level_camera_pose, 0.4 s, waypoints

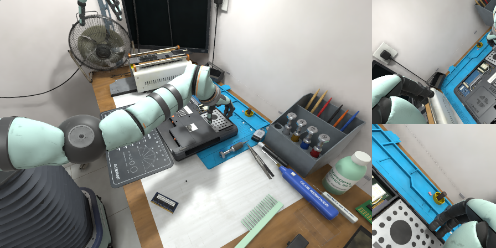R 101 421 479, 0 100 0, 88 0 47, 51, tips 13 7 104, 18 70 105, 3 71 105. L -236 135 571, 0 100 0, -87 0 -49, 81, tips 13 10 103, 18 -89 104, 3 -90 105. Camera 477, -2 68 73, 100 2 0
R525605370500600500588500547051t500500500i500500500m500500500 L441534393500600500413500451081t500500500i500500500m500500500

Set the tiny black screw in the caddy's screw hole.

R521597358500600500588500547050t500501500i500500501m501500500
